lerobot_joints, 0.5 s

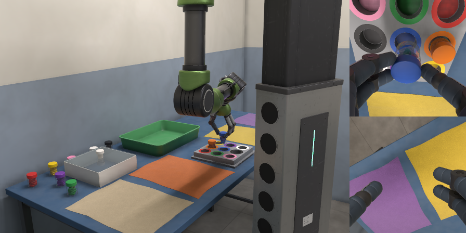R joints 37 -2 118 -31 -90 -134, 359 -500 228, 0 1 -100, 0 100 1, 60, tips 0 -39 145, 12 38 146, -12 38 146. L joints -62 -12 107 -40 -81 -90, 308 -58 108, 8 -18 -98, 92 38 1, 28, tips 0 23 145, 12 -22 146, -12 -23 147. Torso joints 745. Base. Camera -779 835 555, 83 -50 -26, -52 -85 -3
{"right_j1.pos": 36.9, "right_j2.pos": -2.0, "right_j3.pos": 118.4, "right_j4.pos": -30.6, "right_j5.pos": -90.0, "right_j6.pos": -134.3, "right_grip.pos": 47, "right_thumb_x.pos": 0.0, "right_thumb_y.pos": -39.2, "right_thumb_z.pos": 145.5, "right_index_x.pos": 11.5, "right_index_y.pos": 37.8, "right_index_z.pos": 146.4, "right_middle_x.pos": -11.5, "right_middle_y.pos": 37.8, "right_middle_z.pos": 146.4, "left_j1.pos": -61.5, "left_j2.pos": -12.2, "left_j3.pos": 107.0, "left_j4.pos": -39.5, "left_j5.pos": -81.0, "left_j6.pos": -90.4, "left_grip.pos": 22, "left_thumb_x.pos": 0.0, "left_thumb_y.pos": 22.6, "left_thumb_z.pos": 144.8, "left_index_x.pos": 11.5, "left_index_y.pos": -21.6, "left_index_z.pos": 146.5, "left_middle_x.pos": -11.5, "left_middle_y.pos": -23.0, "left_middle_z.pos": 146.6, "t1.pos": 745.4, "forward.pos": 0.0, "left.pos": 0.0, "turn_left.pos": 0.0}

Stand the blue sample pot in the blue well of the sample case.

{"right_j1.pos": 36.9, "right_j2.pos": -2.0, "right_j3.pos": 118.4, "right_j4.pos": -30.6, "right_j5.pos": -90.0, "right_j6.pos": -134.3, "right_grip.pos": 48, "right_thumb_x.pos": 0.0, "right_thumb_y.pos": -38.7, "right_thumb_z.pos": 144.9, "right_index_x.pos": 11.5, "right_index_y.pos": 37.6, "right_index_z.pos": 146.4, "right_middle_x.pos": -11.5, "right_middle_y.pos": 37.6, "right_middle_z.pos": 146.4, "left_j1.pos": -62.0, "left_j2.pos": -12.0, "left_j3.pos": 104.3, "left_j4.pos": -39.7, "left_j5.pos": -79.2, "left_j6.pos": -88.4, "left_grip.pos": 11, "left_thumb_x.pos": 0.0, "left_thumb_y.pos": 12.7, "left_thumb_z.pos": 141.7, "left_index_x.pos": 11.5, "left_index_y.pos": -12.6, "left_index_z.pos": 143.5, "left_middle_x.pos": -11.5, "left_middle_y.pos": -13.6, "left_middle_z.pos": 143.8, "t1.pos": 745.4, "forward.pos": 0.0, "left.pos": 0.0, "turn_left.pos": 0.0}
